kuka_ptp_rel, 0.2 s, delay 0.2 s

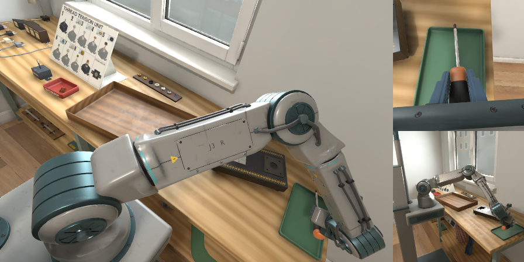R joints 30 69 -43 83 101 64 55, 537 -477 69, 65 5 -76, 14 -99 5, 26. Torso joints 533. Base. Camera 3 -196 662, 66 29 -69, 55 -81 18

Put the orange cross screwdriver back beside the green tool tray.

PTP_REL {A1 0.83, A2 1.23, A3 0.88, A4 -0.97, A5 0.67, A6 -0.10, A7 -0.75}
GRIP(0.2)
